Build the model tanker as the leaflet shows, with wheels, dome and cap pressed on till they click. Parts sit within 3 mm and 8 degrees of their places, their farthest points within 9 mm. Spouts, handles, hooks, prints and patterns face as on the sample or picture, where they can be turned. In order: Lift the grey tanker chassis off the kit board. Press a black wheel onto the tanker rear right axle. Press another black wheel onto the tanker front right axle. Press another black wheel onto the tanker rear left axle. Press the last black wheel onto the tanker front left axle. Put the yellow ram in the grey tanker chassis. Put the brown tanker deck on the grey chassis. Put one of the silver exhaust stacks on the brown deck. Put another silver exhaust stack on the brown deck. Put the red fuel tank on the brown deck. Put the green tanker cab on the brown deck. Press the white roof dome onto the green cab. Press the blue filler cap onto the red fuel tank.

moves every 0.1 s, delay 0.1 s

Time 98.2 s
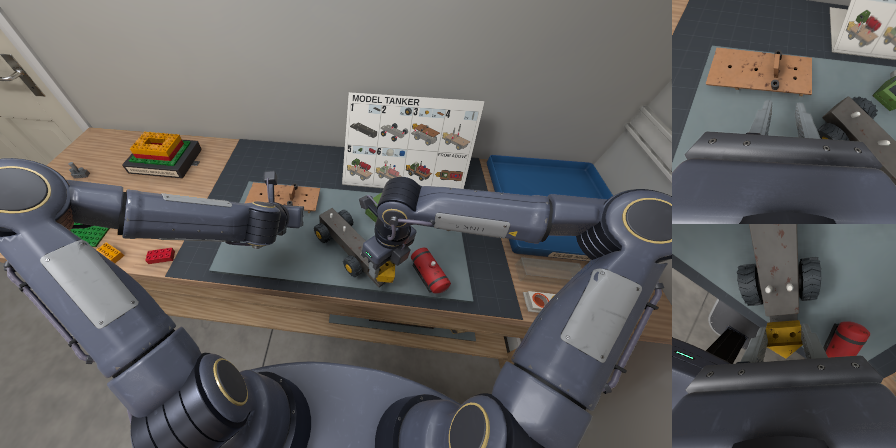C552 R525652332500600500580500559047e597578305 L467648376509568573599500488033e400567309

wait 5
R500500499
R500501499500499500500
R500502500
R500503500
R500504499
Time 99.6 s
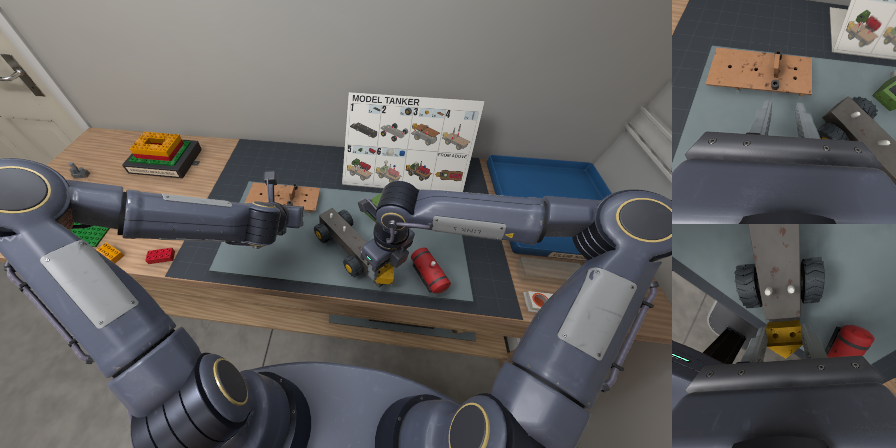C552 R525654333500600500580500560047e597580306 L467648376509568573599500488033e400567309

R500505499
R500504499
R500499499
hold
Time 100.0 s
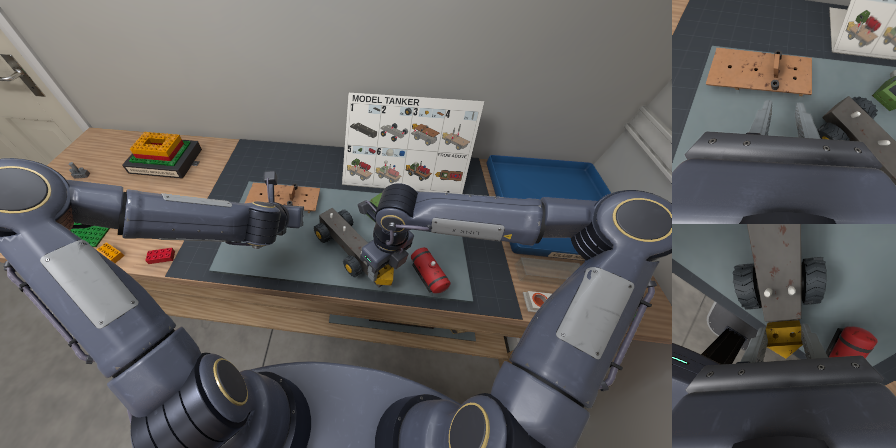C552 R525656333500600500580500560047e597580306 L467648376509568573599500488033e400567309

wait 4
R500500499500500500515
hold
hold
hold
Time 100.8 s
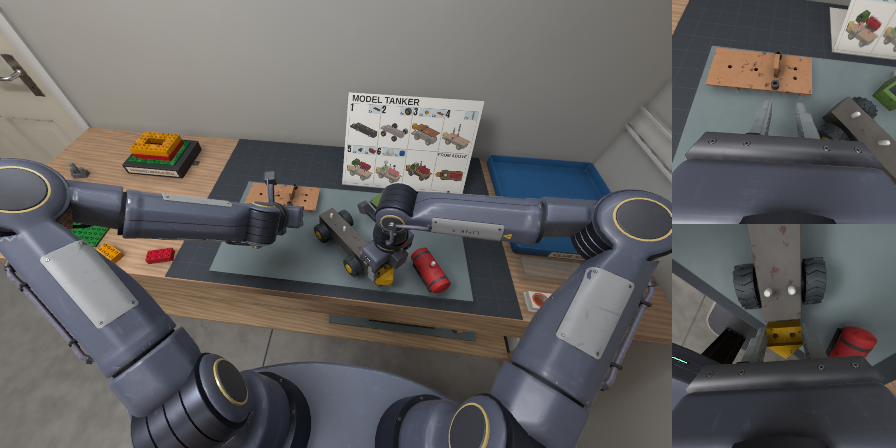C552 R525656333500600500580500560047e596580306 L467648376509568573599500488033e400567309

hold
hold
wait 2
R501495499 L500498507
R502489499501501501510 L499497517
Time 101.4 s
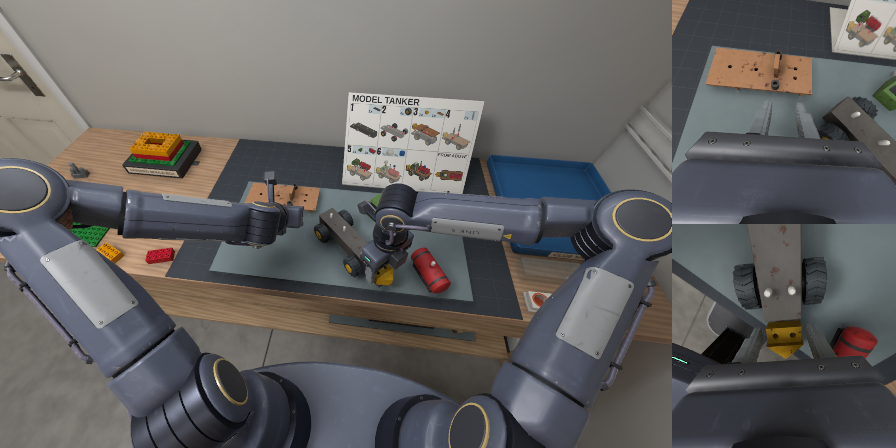C552 R525656332500600500580500560062e596580306 L467648376509568573599500488033e400567309

R506479500505502503500 L497496532
R512472499509504505500 L496496542
R526471498514508508500e533480453 L497498544
R538477498518511510500 L498500537
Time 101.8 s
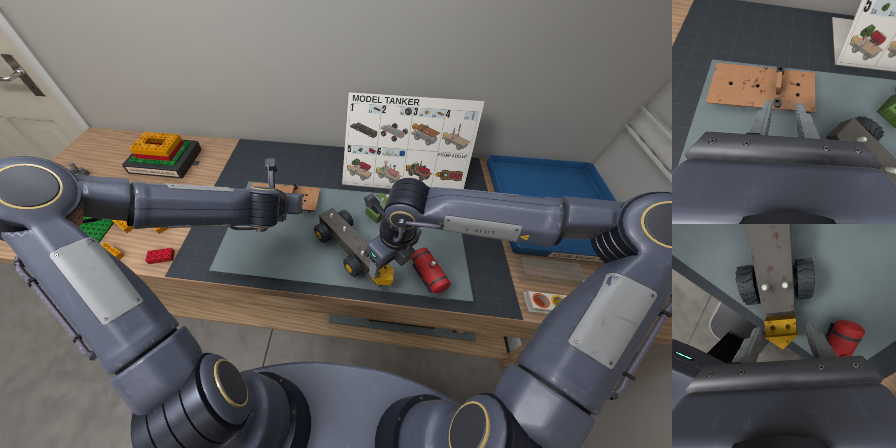C552 R527649333497600506582499558069e600575299 L466647388509568572599500488033e402568312

R546486497520512512500e538476418 L499502523
R548493496520511512500e523469409 L499503512
R546499496518510510500e511474416 L500503504
R540503498516509508500
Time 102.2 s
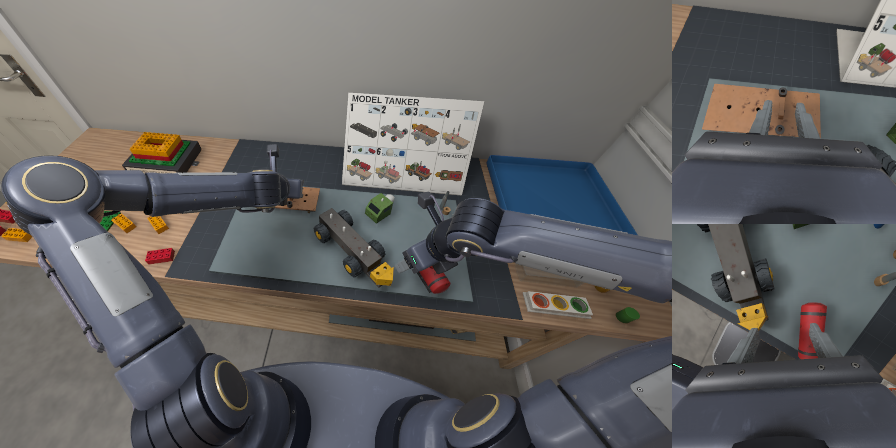C552 R544642332485593534590499544072e614565268 L465649399509568572599500488033e403572316

R529505500511506506500 L500500500
R516506500506503504500
R505504500503501502500
hold
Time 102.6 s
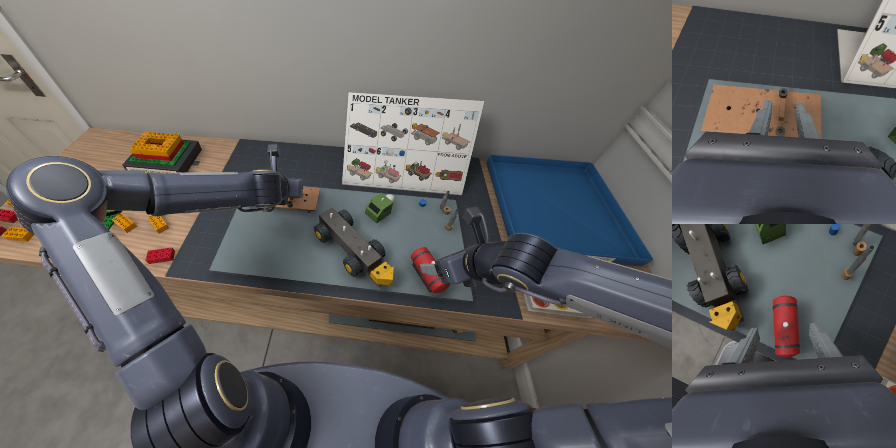C552 R556644331481584550593500536072e616563249 L465649400509568573599500488033e404572317

R500500499
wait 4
L499499499
hold
hold
L499499499
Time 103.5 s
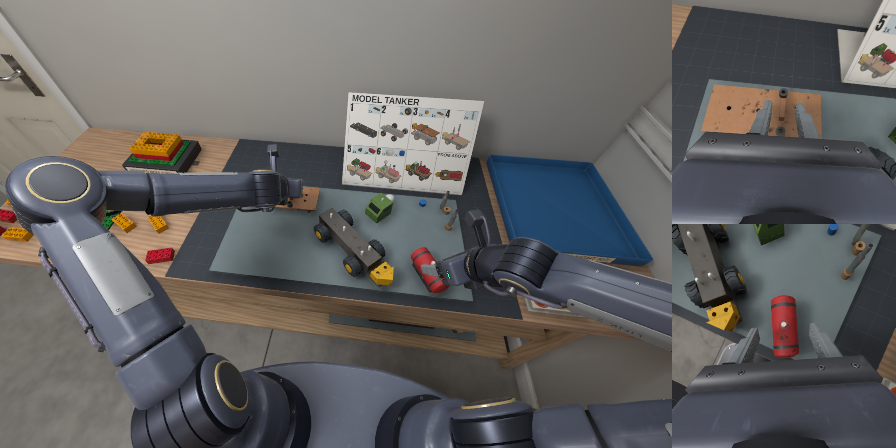C552 R557644331481584551594500535072e616563249 L465649400509568573599500488033e404572317

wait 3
L500502500
L500506501
L500511503
L500514505
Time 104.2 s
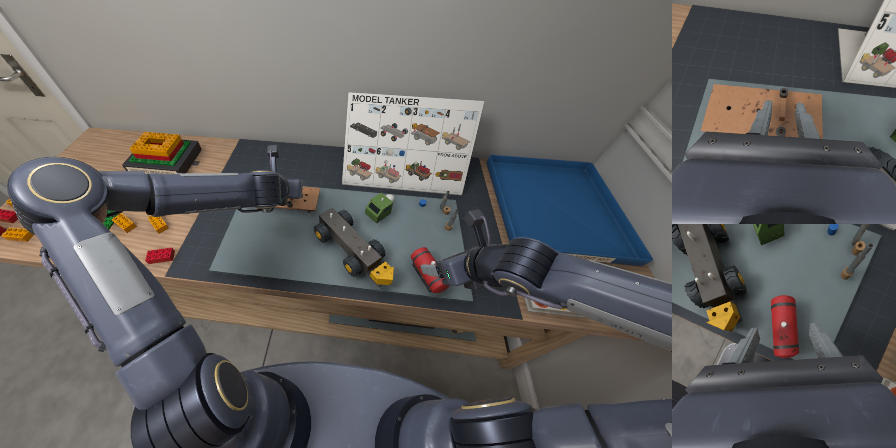C552 R557644331481584551594500535072e616563249 L465650400509568573599500488033e404573317

L500515506
L500514505
L500510503
L501506502500501500500e499509504
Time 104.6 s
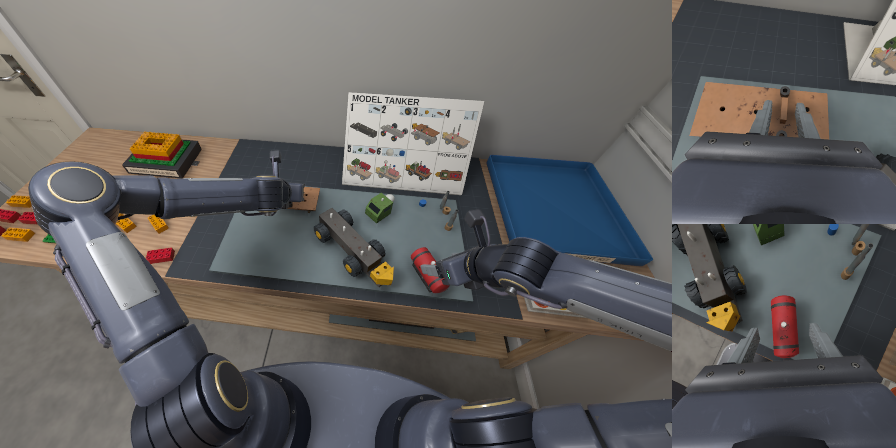C552 R557644331481584551594500535072e616563249 L465656403509568572599500488033e404578321

hold
L500500500500500500500
L499499499
L499499499500500500467
hold
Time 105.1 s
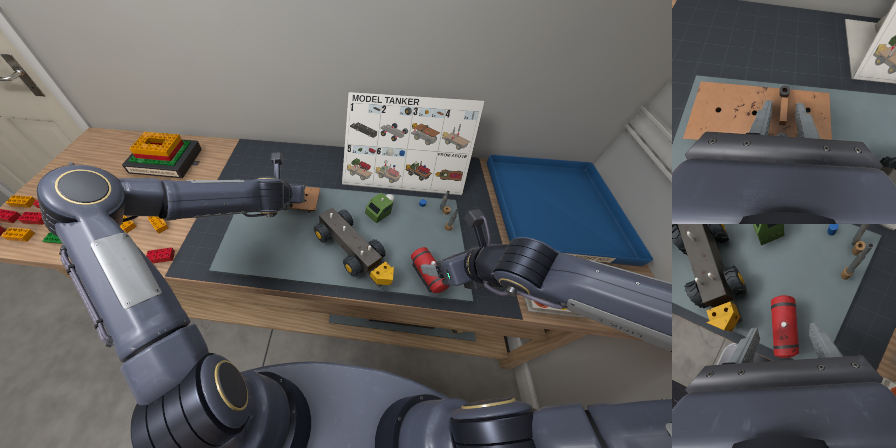C552 R557644331481584551594500535072e616563248 L466658403509568572599500487033e404580321

L500500499
hold
hold
hold
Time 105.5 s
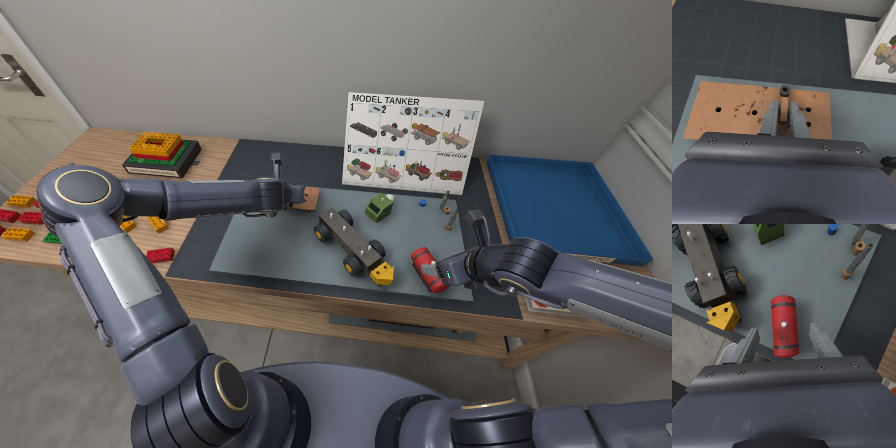C552 R557644331481584551594500535072e616563249 L465658403509568572599500487009e403580321

hold
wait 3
L500494499
L501487497500500501500
L507475492501502503500
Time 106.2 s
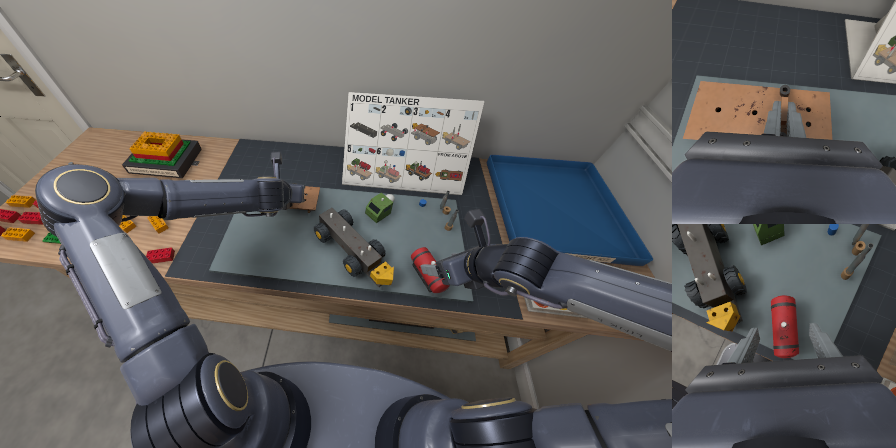C552 R557644331481584551594500535072e616563248 L465657403509569572599500487008e404580321

L513464485501503505500
L521456476502506508500
L528452469502508509500e514464483
L536459462502512508500
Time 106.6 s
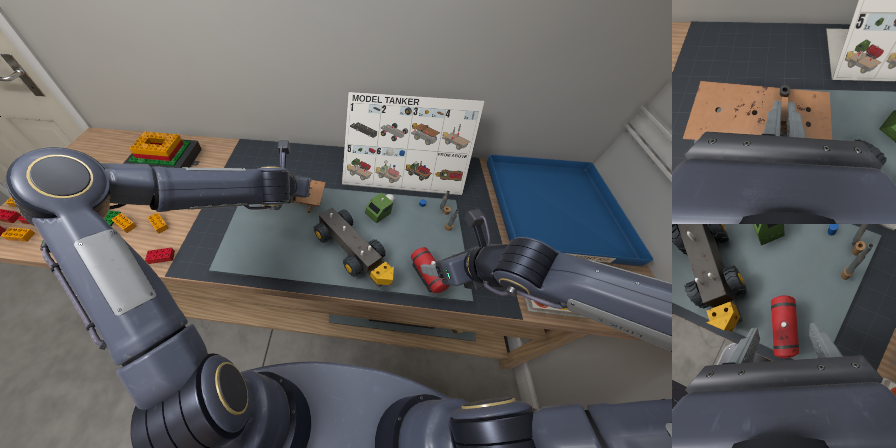C552 R557644331481584551594500535072e616563248 L472642396508568573598509481008e407569317

L540469458502515505500
L545484453501520502500
L549495450499524499500
L552506447496528496500e497502499
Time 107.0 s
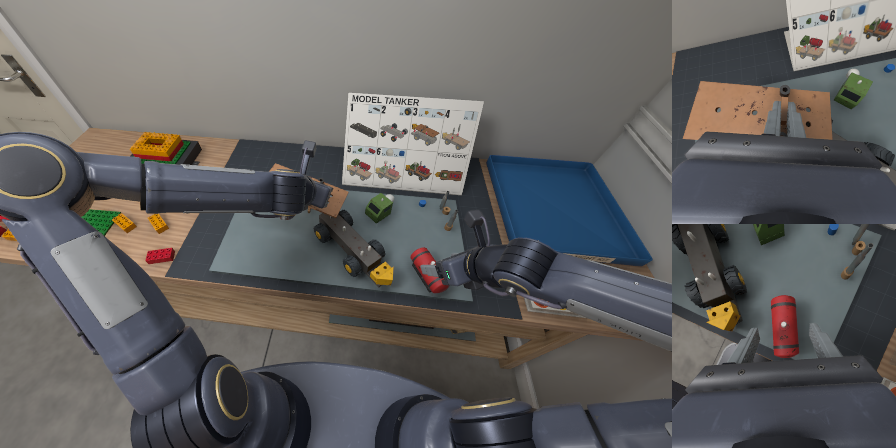C552 R557645331480584551594500535072e616563249 L489632378521567571590515459008e411558310

L549513449494529494500
L543519454493528493500
L534520462494524493500
L522518475495516495500
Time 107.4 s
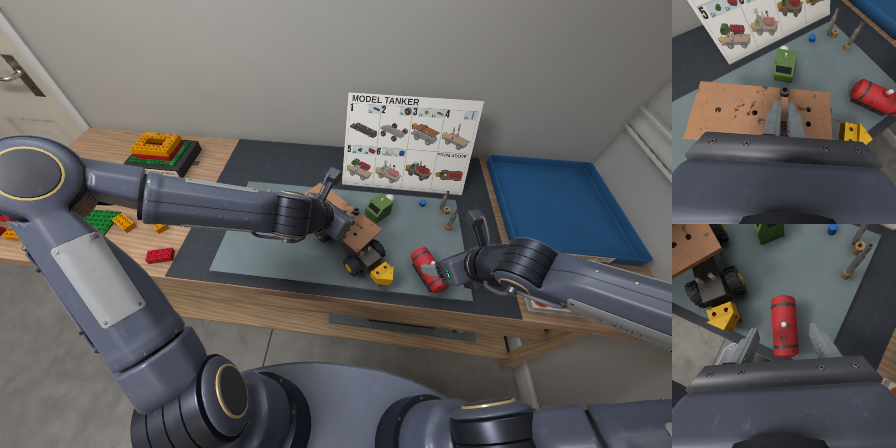C552 R557644332481584551594500535072e616563249 L507637359551569552568505427008e410560311

L510513487497508497500
L504506495499503499500
hold
hold
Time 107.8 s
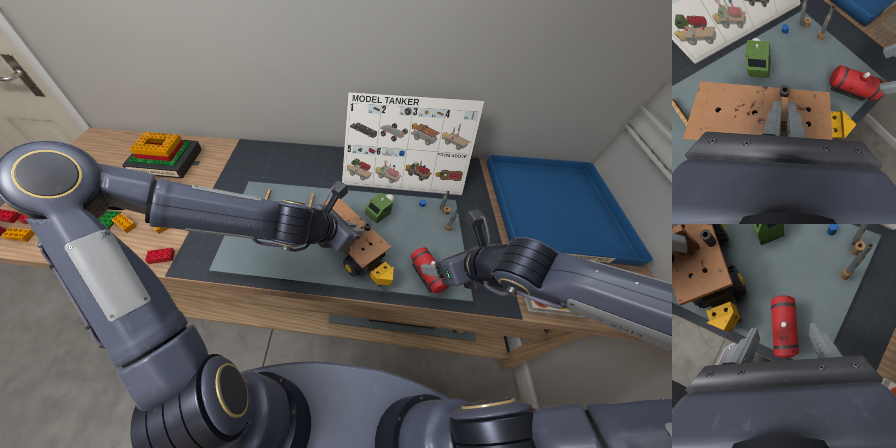C552 R557644331481584551594500535072e616563249 L512642354558569543560500420008e409565315

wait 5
L499500499
L498501499
L498503499
L499504499
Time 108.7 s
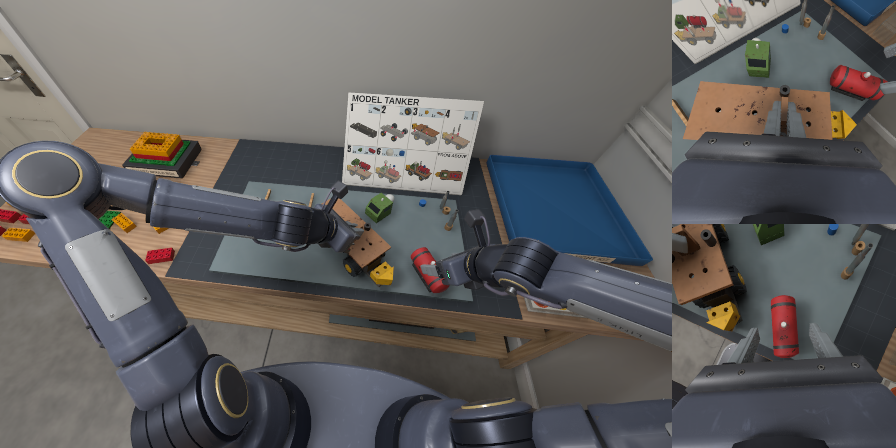C552 R557644331481584551594500535072e616563249 L511642354558569543560500420008e409565315

L500505499
L500505499
L500505499
L500506499
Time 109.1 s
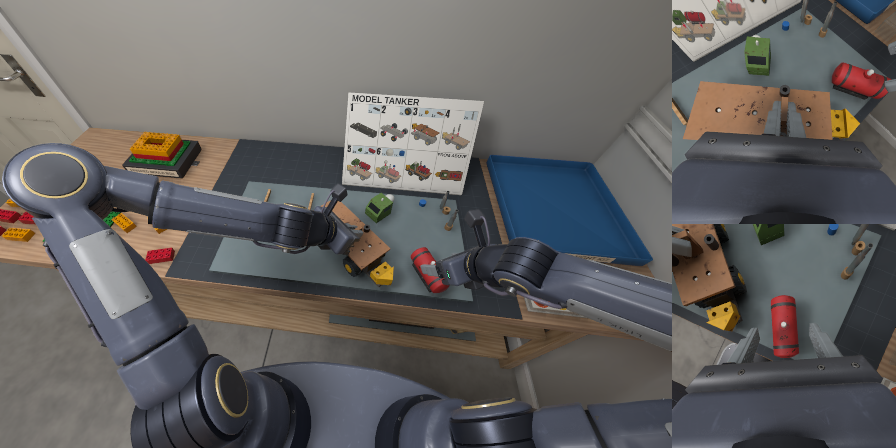C552 R557644331481584551594500535072e616563249 L511644354558569544560500420008e409567317

L500506499
L499506499
L499505499
hold
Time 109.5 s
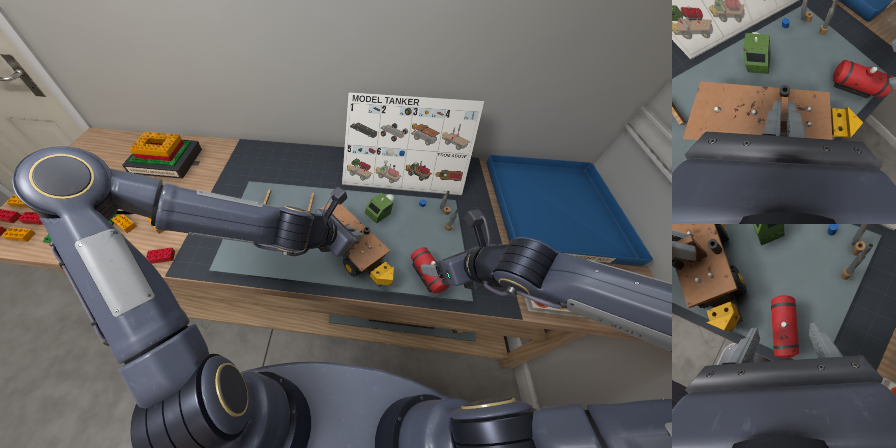C552 R557644331481584551594500535072e616563249 L512646354559568543560499420008e408570319

L500502499
hold
L500499499
hold
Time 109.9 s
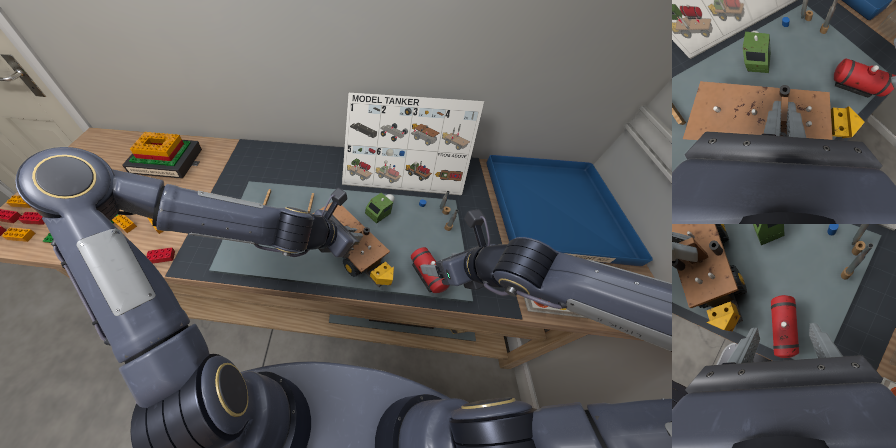C552 R557644332481584551594500535072e616563249 L512647354558569543560500420008e409570319

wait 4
L500499499500500500515
hold
hold
hold
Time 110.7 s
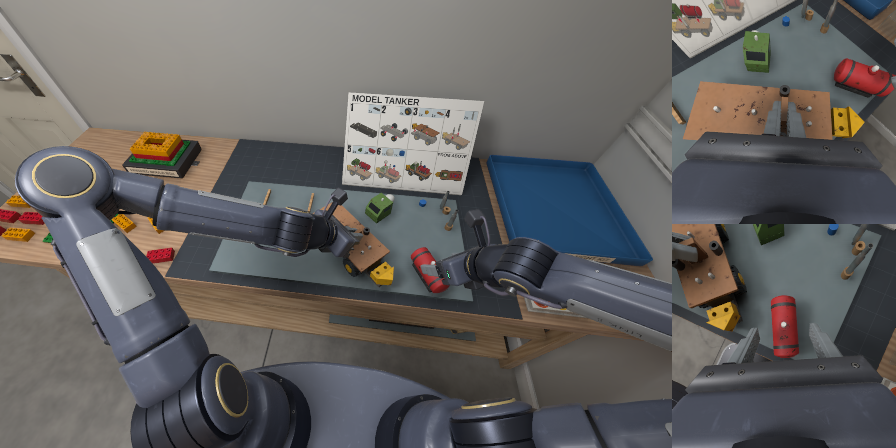C552 R557644331481584551594500535072e616563249 L512647354558569543560500420008e409570319

hold
hold
hold
L499500499
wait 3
L500495499
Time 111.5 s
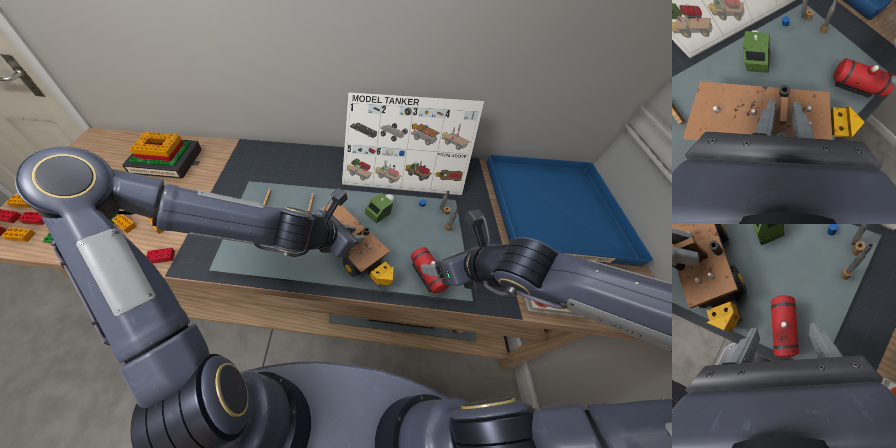C552 R557644331481584551594500535072e616563249 L511647354558569543560500420023e409570319

L501489500501500500514
L507481502501501500500
L517476504500502499500
L533477508500504499500
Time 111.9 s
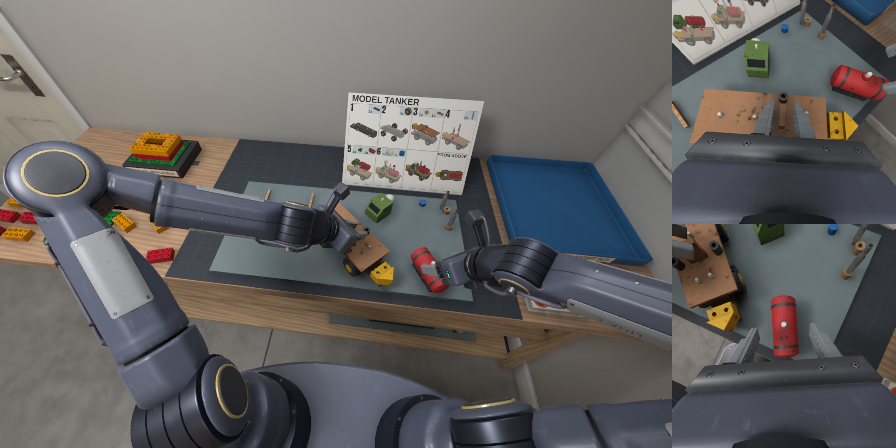C552 R557644331481584551594500535072e616563249 L514642354559569543559500419033e410566317

L546483513500506499500e532503521
L557490516501507499500e538515531
L560495517501507499500e543521533
L563498516501508499500e547525531
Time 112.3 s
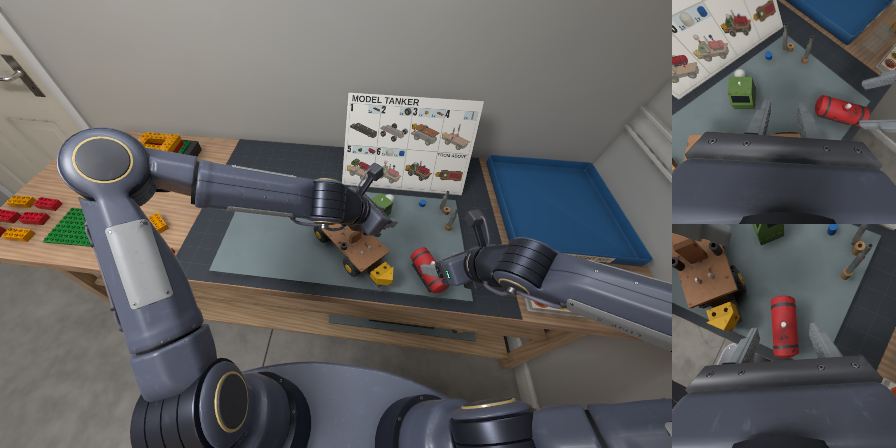C552 R557645331481584551594500535072e616563249 L533636360563568539552500415037e422566323

L562499517501508499500e547526527
L561501517501507499500e548529524
L560504517501507499500e550532521
L551510514501506499500e544531515
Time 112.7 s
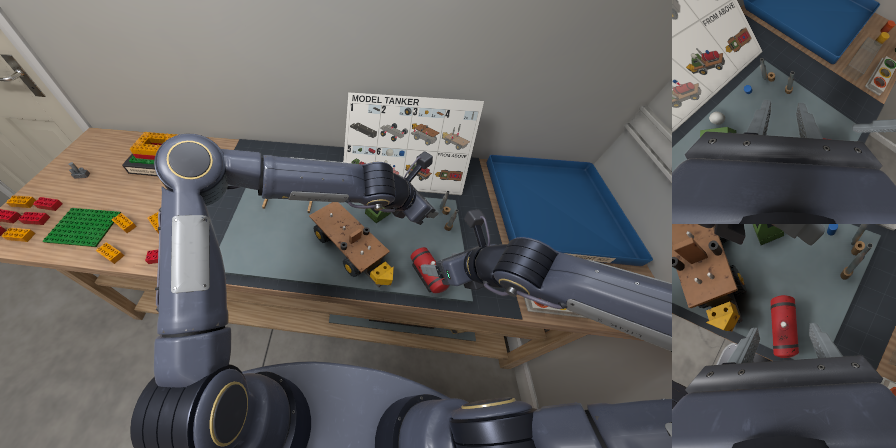C552 R557645331481584551594500535072e616563249 L559636367567567532543500410037e442576334

L542514512501505499500e537531511
L527513508
L514509505501501499500
L503504502
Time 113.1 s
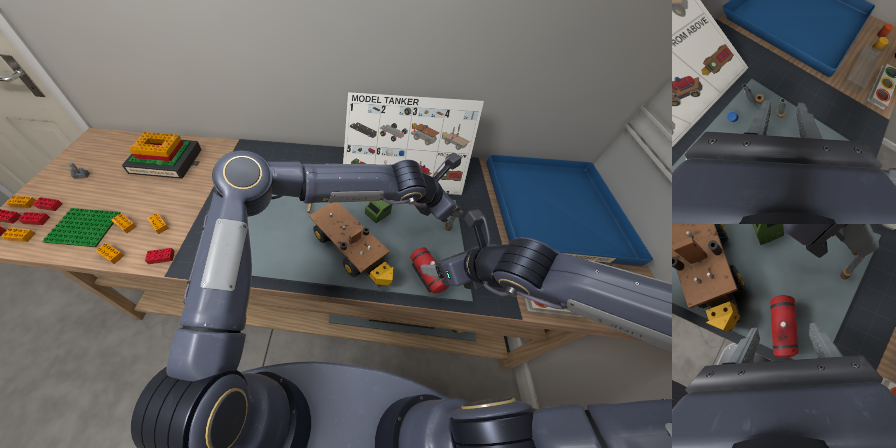C552 R557645331481584551594500535072e616563248 L574641371569566528537500407037e457588339

hold
hold
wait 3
L498499499
hold
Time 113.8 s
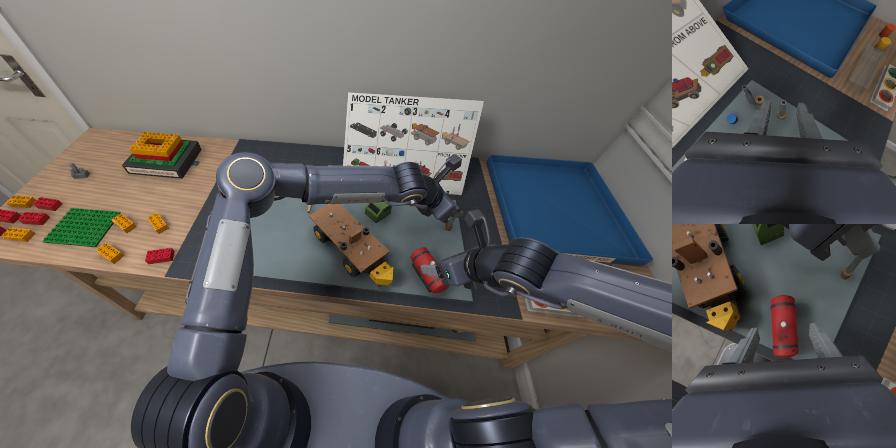C552 R557645331480584551594500535072e616563249 L575642371570566528537500407037e459589339

hold
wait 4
L501503500
L503508501
L506515502
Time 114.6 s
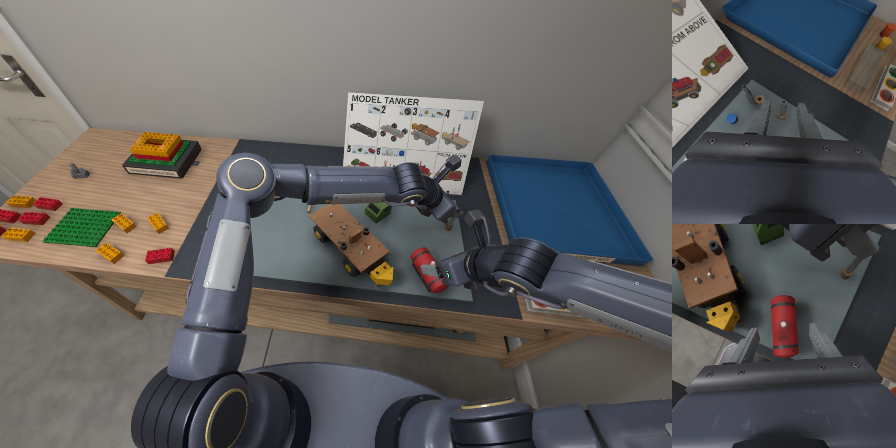C552 R557645331480584551594500535072e616563249 L575643371570566528537500407037e459589339

L508520503
L509522504
L508520503
L505514502
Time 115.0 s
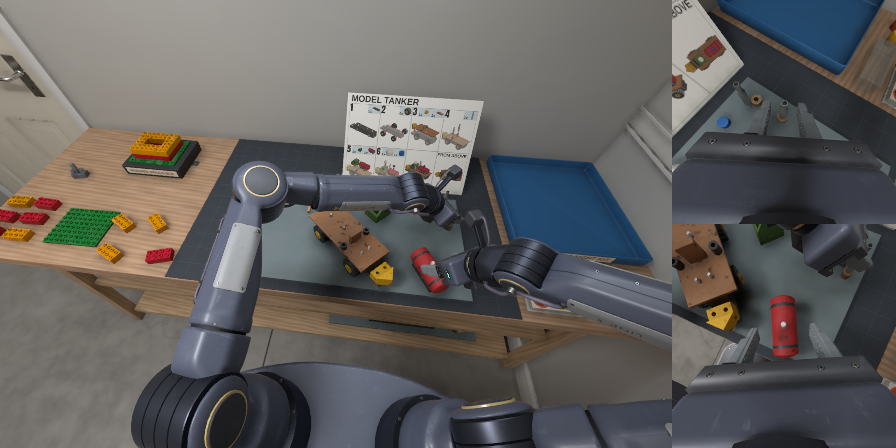C552 R557645331480584551594500535072e616563249 L579652373570566528537500407037e463594340

L503509501
L501504500
hold
hold
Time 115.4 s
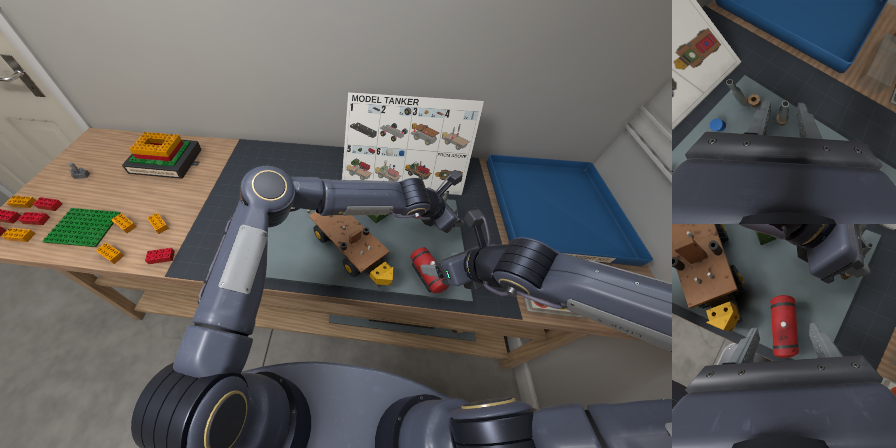C552 R557645331480584551594500535072e616563249 L581655373570566528537500407037e466597340

L499499499500500500463
hold
hold
hold
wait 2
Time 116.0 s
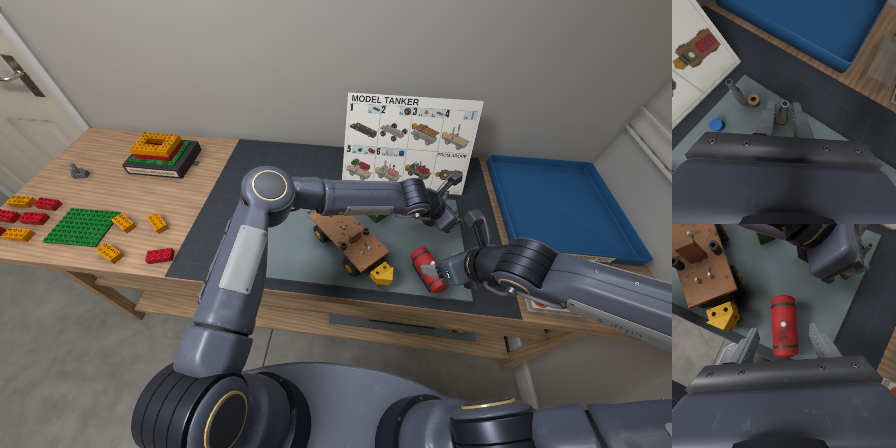C552 R557645331480584551594500535072e616563249 L581655373570566528537500407015e466597340

hold
hold
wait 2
L498495499
L496489499
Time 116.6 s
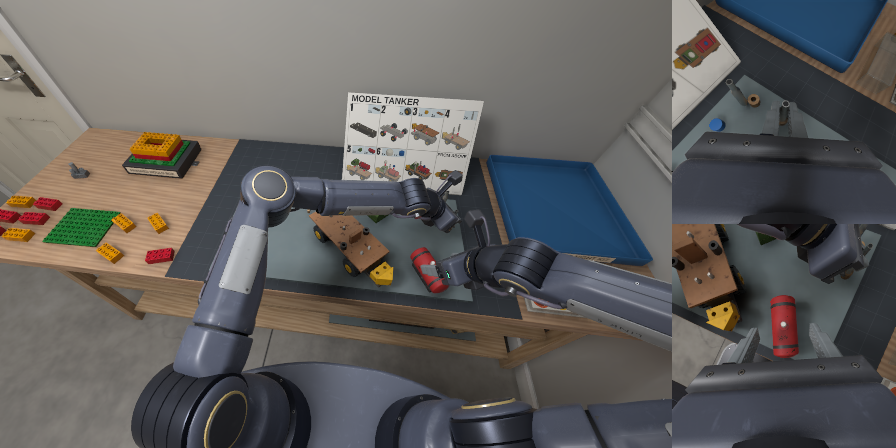C552 R557645331480584551594500535072e616563249 L581655373570566528537500407011e466597340

L489480497500499500500
L478474494500497500500
L461467490500495500500
L451469488500494500500
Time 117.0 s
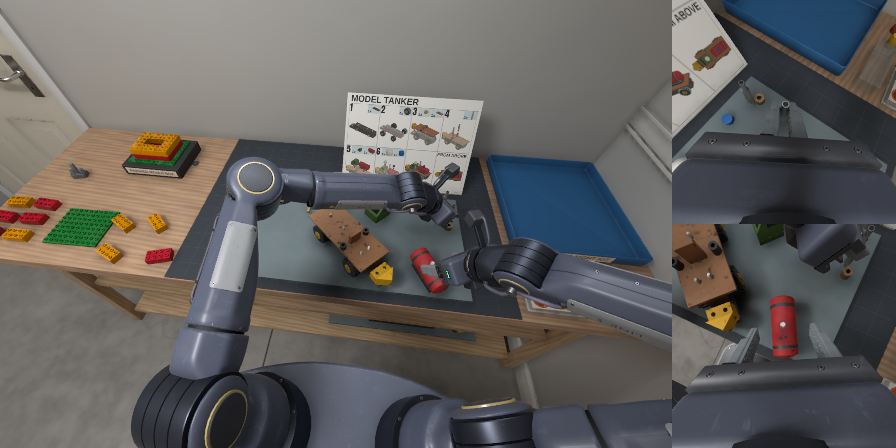C552 R556644331480584551594500535072e616563248 L575647372569566530540500408011e461592339

L446471487499494500500
L443472486499493500500
L443479485500493500500e452470479
L441485484500493500500
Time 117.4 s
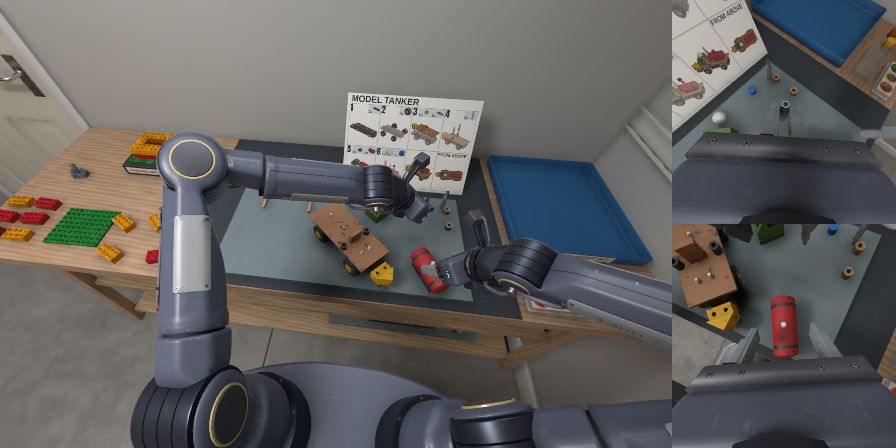C552 R557645331480584551594500535072e616563249 L553636367566566536548500413011e443576334

L439493484499493500500
L439497484499493500500
L446503486500494500500
L457506488500495500500e471491478
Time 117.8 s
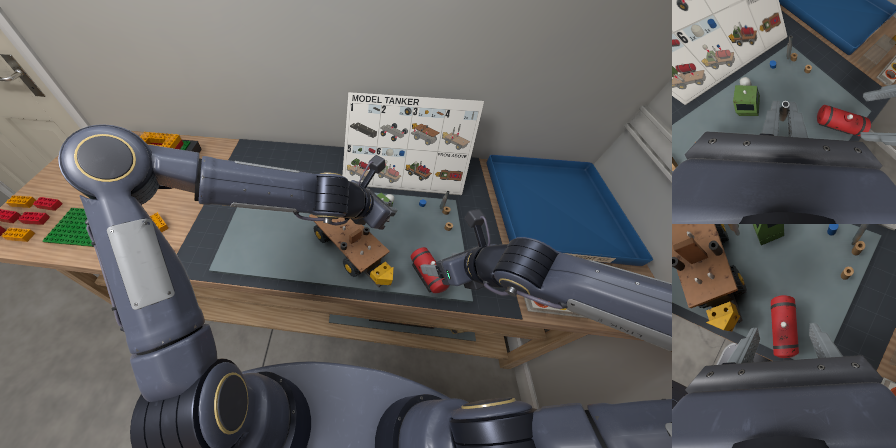C552 R557644331480584551594500535072e616563249 L528633362562566543557500418011e424564323

L474507492e482499489
L487506496e491502497
L496504499e497502501
Le500502501
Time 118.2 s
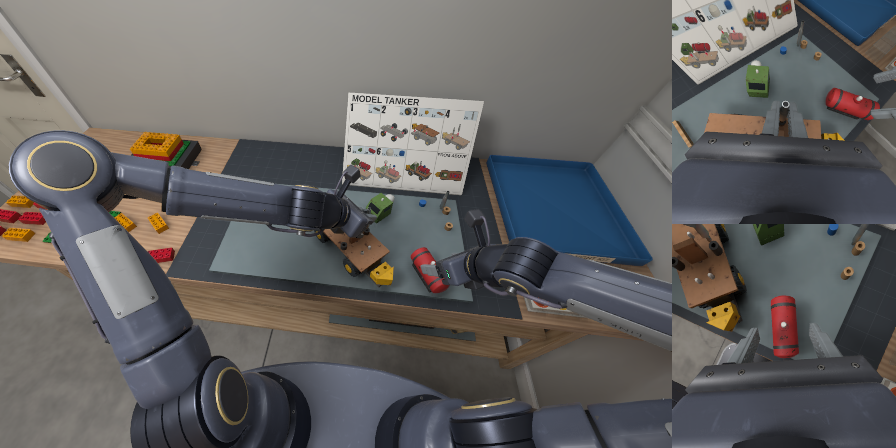C552 R557645332481584551594500535072e616563249 L519636359561566545560500420011e415563317

hold
L499499499
hold
hold
hold
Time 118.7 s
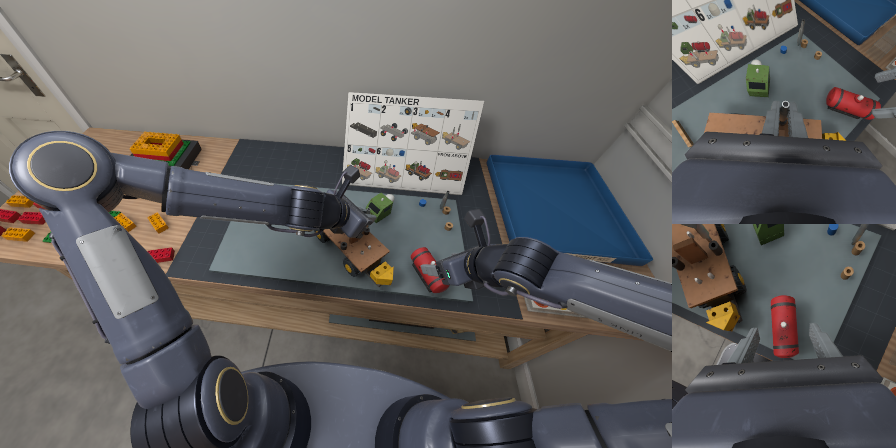C552 R557644331481584551594500535072e616563249 L519636360561566545560500420011e415563317

hold
hold
hold
L500500499
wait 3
L500501499500499501500
L501503499499499502500
L501504499
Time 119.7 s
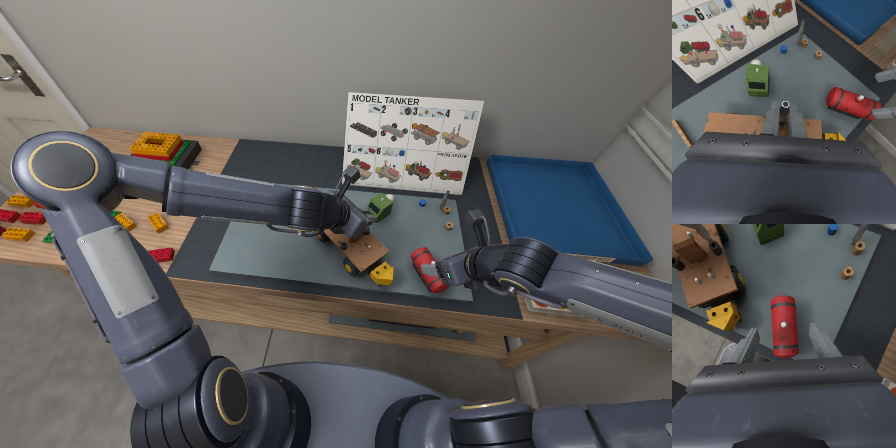C552 R557644331481584551594500535072e616563249 L519636360560566545560500420011e415563317

L500505499
L499505499
L499505499
L499505499
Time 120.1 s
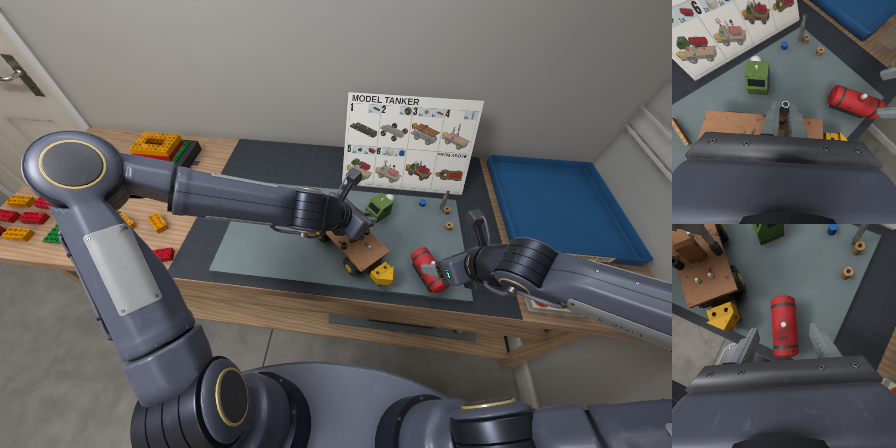C552 R557644331481584551594500535072e616563249 L519638360559567545560500420011e416564319

L500506499
L500505499
hold
hold
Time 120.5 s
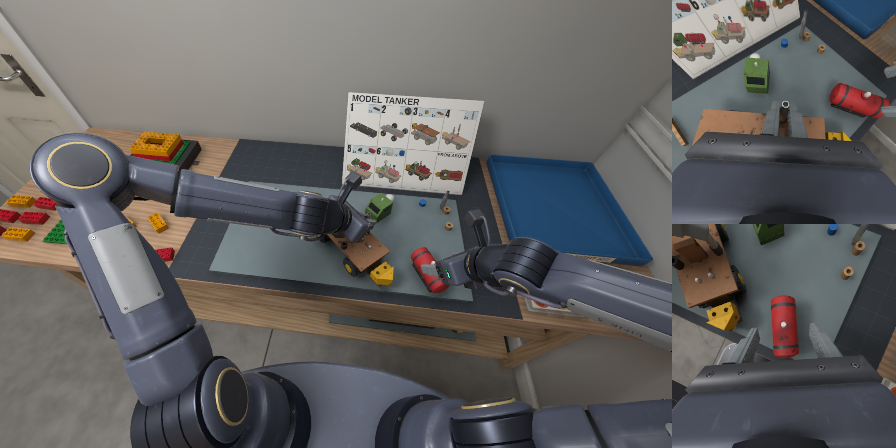C552 R557644331481584551594500535072e616563249 L519640360559567545560500420011e416566320

L500499499
hold
hold
hold
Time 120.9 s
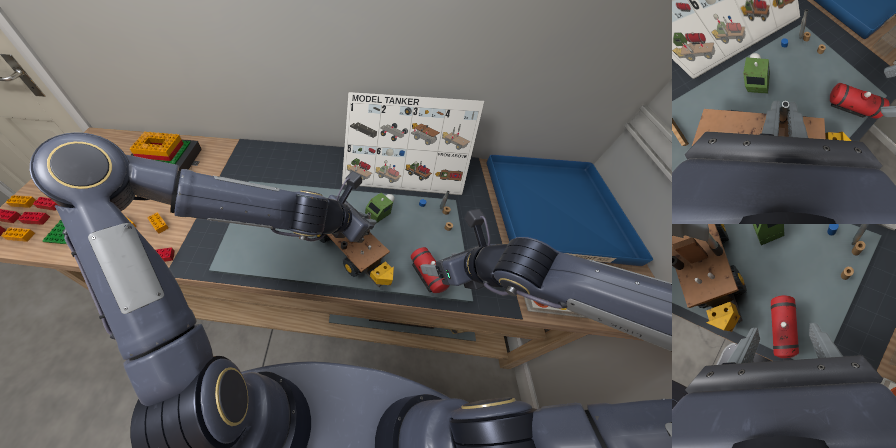C552 R557644331480584551594500535072e616563249 L519640360559567545560500420011e416565320

L500499499500500500516
hold
hold
hold
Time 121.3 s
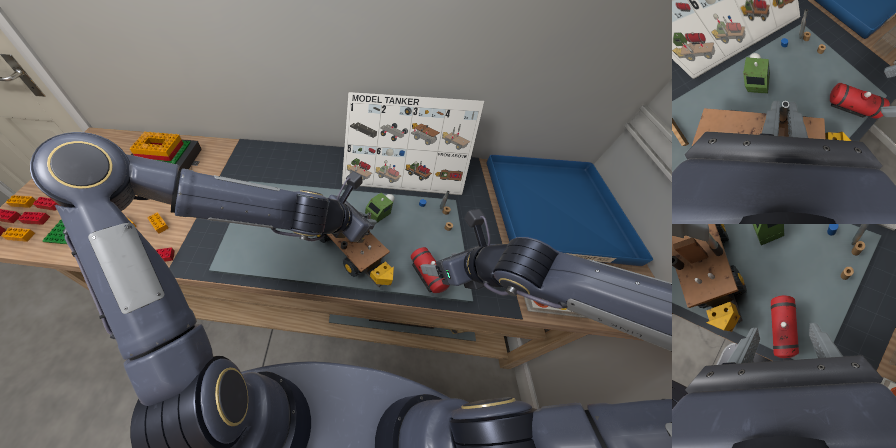C552 R557644331481584551594500535072e616563249 L519640360559567545560500420014e416565320

hold
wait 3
L499496499
L499491499
L500482500
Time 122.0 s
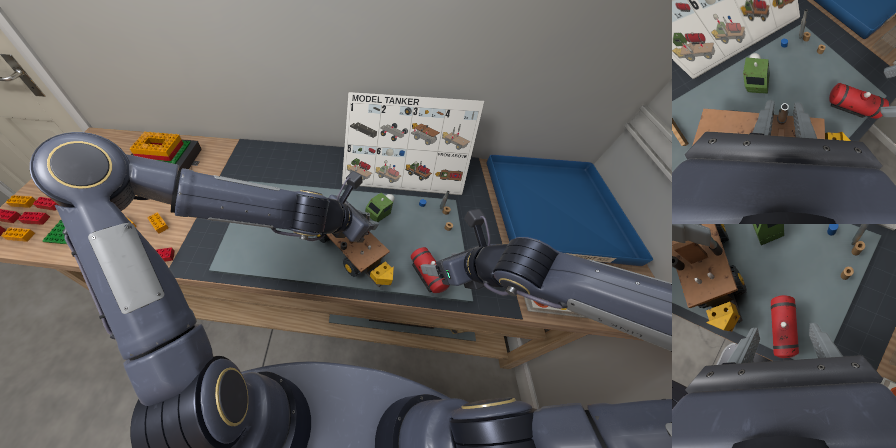C552 R557644331481584551594500535072e616563249 L519640359559567545560500420027e416565319

L504476502500501500510
L516479507
L529488514
L544499523
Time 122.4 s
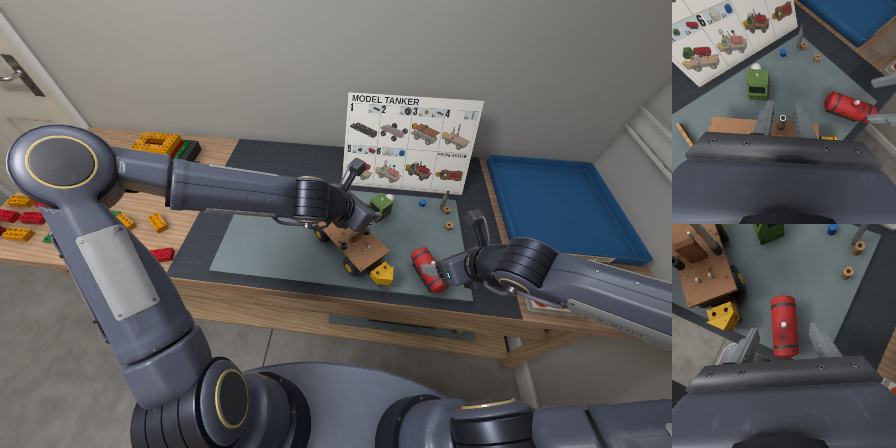C552 R557644332481584551594500535072e616563249 L522632361559567544560500420027e419560316

L554506529501500499500
L558511529
L559511530e553532530
L560511531e555534525
